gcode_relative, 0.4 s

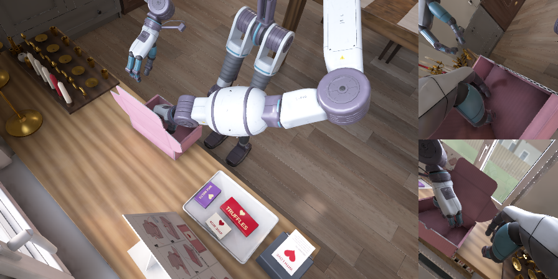R 493 -147 914, 21 3 -98, 97 14 21, 25, tips 22 38 153, 29 89 155, 6 77 154. L 577 31 788, 32 -8 -94, 21 98 -1, 38, tips 21 -29 153, 29 -87 155, 6 -87 154. Camera 956 563 1720, -44 -34 -83, -68 73 6

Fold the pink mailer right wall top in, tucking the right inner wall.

T1 G91 G1 X0.7 Y0.4 Z0.3 A0.0 B-0.1 C0.0 S10.6
T1 M100 (thumb) 1.1 12.0 -3.0
T1 M100 (index) 0.0 -7.7 -1.9
T1 M100 (middle) -0.5 -4.0 -1.7
T2 G91 G1 X39.9 Y0.8 Z-2.0 A-0.1 B0.0 C-0.6 S37.4
T2 M100 (index) 1.1 -0.2 -0.7
